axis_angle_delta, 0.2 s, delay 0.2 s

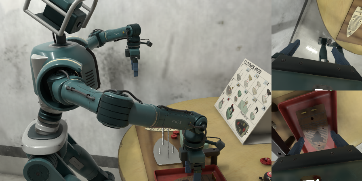R 462 -374 818, -2 -1 -100, -1 -100 1, 91. L 341 297 1008, 0 1 -100, 0 -100 -1, 110. Base. Camera 203 -1235 1467, 9 93 -35, 99 -10 -4

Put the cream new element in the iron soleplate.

right position: -0.1 1.6 5.7; gripper: 9.8
left position: 0.0 0.0 0.0
base: 0.0 0.0 0.0
